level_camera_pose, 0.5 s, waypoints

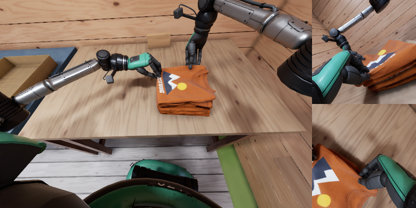R 147 321 419, -3 78 -62, -5 62 78, 1, tips 15 35 126, 22 51 126, 4 50 127, -13 48 122, -28 49 109. L -4 325 369, 65 75 5, -75 66 -4, 0, tips 15 -36 126, 22 -50 126, 3 -52 126, -13 -48 122, -27 -50 110. Base. Head 11 46. Camera 1219, -3 84 55, 100 4 0
R537580355497578438495562578001t500500500i500500500m500500500r500500500l500500500 L499581342565575505425566496000t500500500i500500500m500500500r500500500l500500500 B500500500 E500500

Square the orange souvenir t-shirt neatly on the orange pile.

R537580354497578437496563578000t502519493i498490496m500493496l500501500 L499582341565575505425566496000t501480493i499509496m501504498 B500501500
